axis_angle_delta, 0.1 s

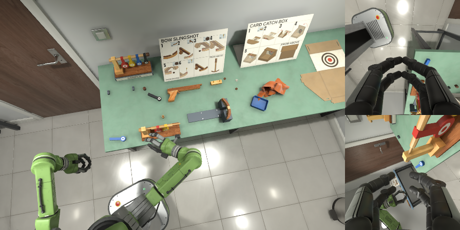R 353 -391 1068, 74 54 -39, -46 -1 -89, 30, tips 18 -23 147, 18 23 147, -18 23 146, -18 -23 146. L 414 -34 1013, -8 -25 -97, 95 -30 0, 0, tips 19 6 146, 18 -7 146, -18 -8 146, -18 5 146. Base. Camera 165 -417 2052, 25 -14 -96, -47 -88 0

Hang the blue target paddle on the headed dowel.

right position: 4.2 0.9 1.9; rotation: -0.45 -0.14 0.88 18.3; gripper: 3.0; thumb: 0.0 0.0 0.0; index: 0.0 0.0 0.0; middle: 0.0 0.0 0.0; ring: 0.0 0.0 0.0
left position: 0.1 -0.1 0.0; thumb: 0.0 -0.2 -0.1; index: 0.0 0.3 -0.2; middle: 0.0 0.3 -0.1; ring: 0.0 -0.4 -0.1
base: 0.0 0.0 0.0
